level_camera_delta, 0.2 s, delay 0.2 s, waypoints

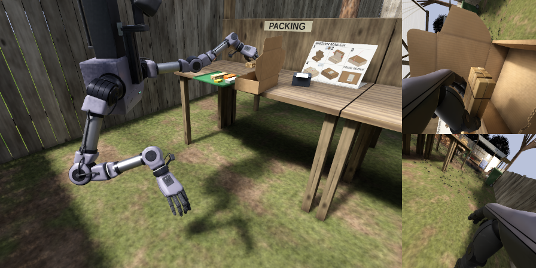R -114 683 669, 7 100 0, 67 -5 -74, 96, tips 15 -12 123, 26 105 124, 5 106 125, -16 106 122, -40 102 103. L 371 316 1601, 57 74 36, -63 11 77, 49, tips 15 -14 124, 23 -78 125, 5 -78 125, -12 -43 55, -28 -40 51. Base. Camera 1332, -1 48 88, 100 3 0

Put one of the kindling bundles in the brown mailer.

R499501502500500500500t500500500 L499499502500500500486t502478496i499511498m500511497r500501501l500500500 B529478512
